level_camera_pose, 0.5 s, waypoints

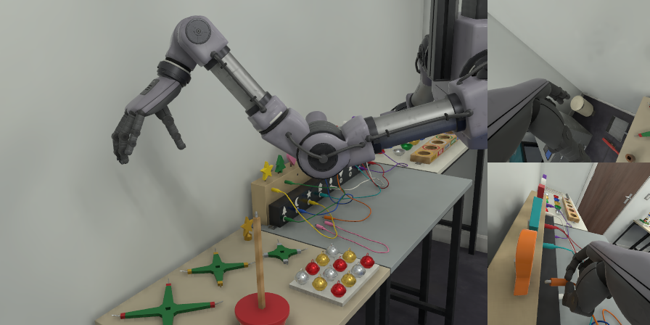R 286 695 1848, -11 98 19, 91 2 40, 0, tips 14 37 108, 21 51 110, 5 44 67, -12 42 59, -27 39 54. L -197 309 967, 5 99 -9, 90 -1 44, 96, tips 15 12 123, 26 -105 124, 5 -106 125, -16 -106 122, -40 -102 103. Base. Camera 806, -2 34 94, 100 6 0
R571674712489598519591502540000t500500500i500500500m500500500r500500500l500500500 L451577492505599491590499544096t500500500i500500500m500500500r500500500l500500500 B500500500

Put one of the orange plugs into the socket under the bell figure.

R569674714489598519592502540000t502505498i499494497m500500501
